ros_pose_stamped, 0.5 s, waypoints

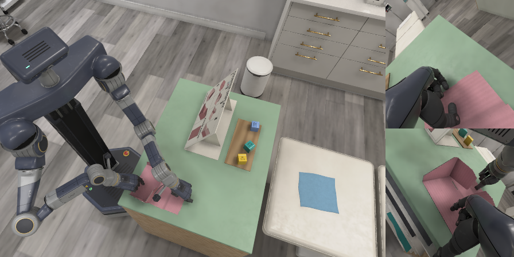R 376 -43 16, -3 -2 -100, 72 69 -4, 68, tips 15 -12 123, 16 98 126, 6 43 74, -10 40 66, -22 39 59. L 604 57 -1, -9 -3 -100, -97 -24 9, 18, tips 17 -24 107, 17 -70 108, 6 -44 74, -10 -40 66, -21 -39 60. Base. Camera 835 -185 1209, -30 42 -86, 79 61 2
right_pose: {position: {x: 0.3763, y: -0.0430, z: 0.0165}, orientation: {x: -0.393, y: -0.920, z: 0.016, w: 0.008}}
right_gripper: {position: 0.0681}
right_thumb: {thumb_x: 0.0152, thumb_y: -0.0123, thumb_z: 0.1230}
right_index: {index_x: 0.0161, index_y: 0.0983, index_z: 0.1255}
right_middle: {middle_x: 0.0064, middle_y: 0.0433, middle_z: 0.0742}
right_ring: {ring_x: -0.0099, ring_y: 0.0398, ring_z: 0.0659}
right_little: {little_x: -0.0216, little_y: 0.0394, little_z: 0.0591}
left_pose: {position: {x: 0.6037, y: 0.0568, z: -0.0015}, orientation: {x: 0.787, y: -0.615, z: -0.027, w: 0.038}}
left_gripper: {position: 0.0176}
left_thumb: {thumb_x: 0.0171, thumb_y: -0.0243, thumb_z: 0.1067}
left_index: {index_x: 0.0171, index_y: -0.0702, index_z: 0.1082}
left_middle: {middle_x: 0.0064, middle_y: -0.0437, middle_z: 0.0741}
left_ring: {ring_x: -0.0097, ring_y: -0.0398, ring_z: 0.0658}
left_little: {little_x: -0.0213, little_y: -0.0387, little_z: 0.0596}
base: {forward: 0.0000, left: 0.0000, turn_left: 0.000}

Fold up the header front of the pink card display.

right_pose: {position: {x: 0.3751, y: -0.0457, z: 0.0097}, orientation: {x: -0.394, y: -0.919, z: 0.033, w: 0.014}}
right_gripper: {position: 0.0658}
right_thumb: {thumb_x: 0.0158, thumb_y: -0.0122, thumb_z: 0.1229}
right_index: {index_x: 0.0165, index_y: 0.0932, index_z: 0.1265}
right_middle: {middle_x: 0.0064, middle_y: 0.0433, middle_z: 0.0743}
right_little: {little_x: -0.0213, little_y: 0.0393, little_z: 0.0588}
left_pose: {position: {x: 0.5996, y: 0.0558, z: 0.0029}, orientation: {x: 0.787, y: -0.617, z: 0.006, w: -0.006}}
left_gripper: {position: 0.0151}
left_index: {index_x: 0.0178, index_y: -0.0650, index_z: 0.1069}
left_middle: {middle_x: 0.0064, middle_y: -0.0437, middle_z: 0.0742}
left_ring: {ring_x: -0.0098, ring_y: -0.0398, ring_z: 0.0664}
left_little: {little_x: -0.0209, little_y: -0.0387, little_z: 0.0602}
base: {forward: 0.0001, left: -0.0001, turn_left: 0.000}
